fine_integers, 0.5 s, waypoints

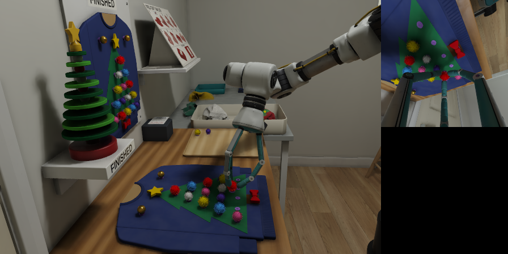R 480 65 897, 25 38 -89, -48 85 22, 20, tips 0 -16 199, 13 8 199, -16 8 199. Base. Camera 466 717 1281, 17 -93 -32, -98 -16 -6
47976,6467,89709,-6424,26890,4508,2045,0,-1595,19886,1330,844,19877,-1612,836,19878,0,0,0

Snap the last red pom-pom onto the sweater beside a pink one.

46824,8872,88679,-7020,26802,4634,576,0,-1214,19788,821,552,19678,-924,526,19678,7,1,1
